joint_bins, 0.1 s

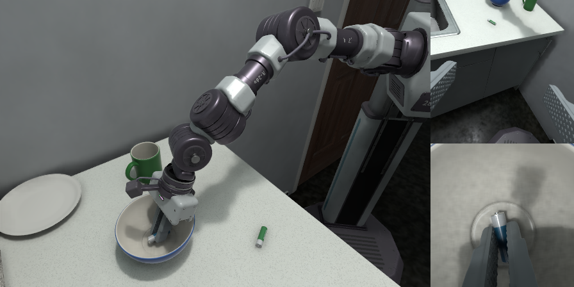R joints -59 129 -2 56 -21 26 -21, 541 -725 17, 30 -30 -91, -72 -70 0, 12. L joints 87 50 -38 143 -61 18 -58, 357 24 286, 13 -86 -49, -99 -16 1, 104. Torso joints 693. Camera 854 -561 536, -78 -10 -62, -13 99 1

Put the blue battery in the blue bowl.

128 128 128 128 128 128 128 0 128 128 128 128 128 128 128 255 128
